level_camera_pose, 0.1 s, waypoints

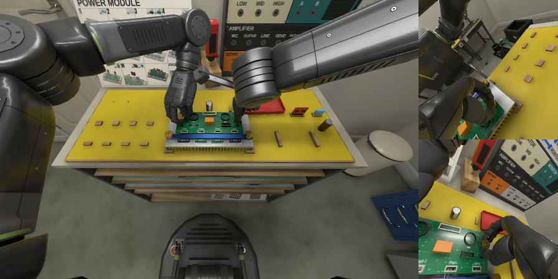R 91 334 301, -2 100 0, 35 1 94, 17, tips 15 31 124, 24 61 125, 6 63 126, -10 43 56, -22 42 51. L -91 335 303, 0 100 0, 35 0 94, 16, tips 16 -31 125, 24 -63 125, 6 -63 125, -10 -43 56, -22 -42 51. Base. Head 0 45. Camera 410, 0 84 54, 100 0 0
R523583325498600500535501594017t500500500i500500500m500500500r500500500l500500500 L477584326500600500535500594016t500500500i500500500m500500500r500500500l500500500 B500500500 E500500

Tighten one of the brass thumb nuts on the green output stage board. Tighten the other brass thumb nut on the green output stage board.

R523584325500600500551500586002t503509498i499495498m500492497r501499500 L477584326500600499552501585002t497491497i498505499m500504499 E497498
